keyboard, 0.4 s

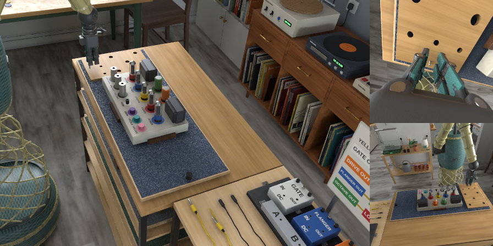R -356 1023 1551, 1 100 1, 44 0 -90, 22. Base. Camera 1096, 6 67 74, 100 -8 0

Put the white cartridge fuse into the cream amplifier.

> d2 f17 s1
